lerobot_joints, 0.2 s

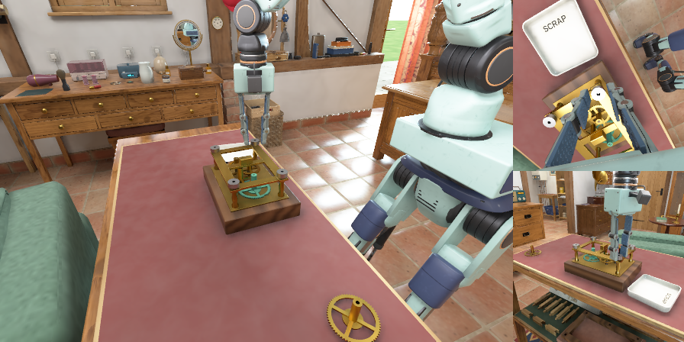R joints 8 31 -27 105 19 49 62, 446 -235 136, 0 1 -100, -96 29 0, 34. Torso joints 375. Base. Camera 673 398 428, -29 -81 -52, -94 35 -1
{"j1.pos": 8.3, "j2.pos": 31.0, "j3.pos": -27.3, "j4.pos": 104.7, "j5.pos": 18.8, "j6.pos": 49.2, "j7.pos": 62.2, "grip.pos": 24, "t1.pos": 374.6, "forward.pos": 0.0, "left.pos": 0.0, "turn_left.pos": 0.0}

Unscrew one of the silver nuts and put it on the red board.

{"j1.pos": 2.9, "j2.pos": 32.7, "j3.pos": -34.4, "j4.pos": 104.7, "j5.pos": 23.6, "j6.pos": 50.3, "j7.pos": 87.9, "grip.pos": 24, "t1.pos": 374.6, "forward.pos": -0.3, "left.pos": 0.1, "turn_left.pos": 0.0}
